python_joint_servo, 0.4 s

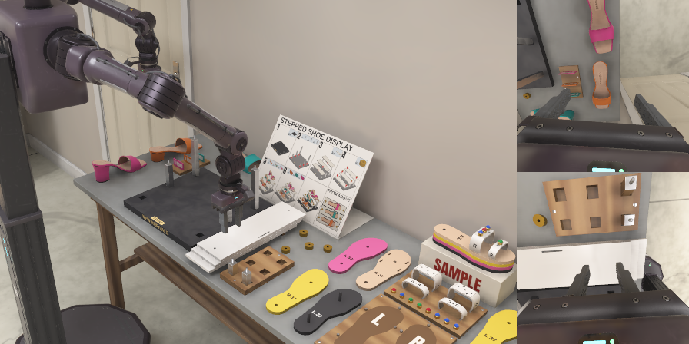R joints 75 72 -116 86 -49 -2 4, 390 -462 121, 0 1 -100, -99 -17 0, 44. L joints 105 48 -125 97 -65 7 137, 492 277 269, 0 0 -100, 0 100 0, 110. Torso joints 928. Base. Camera -384 -1735 1106, 50 73 -48, 83 -56 1
right.servo_j([1.306, 1.264, -2.019, 1.502, -0.862, -0.028, 0.075])
right.gripper.move(0.044)
left.servo_j([1.826, 0.844, -2.182, 1.688, -1.129, 0.116, 2.389])
left.gripper.move(0.110)
torso.move(0.928)
base.move(0.000, 0.000, 0.000)

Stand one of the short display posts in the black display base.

right.servo_j([1.212, 1.331, -2.043, 1.370, -0.742, 0.061, -0.072])
left.servo_j([1.825, 0.843, -2.182, 1.686, -1.129, 0.117, 2.388])
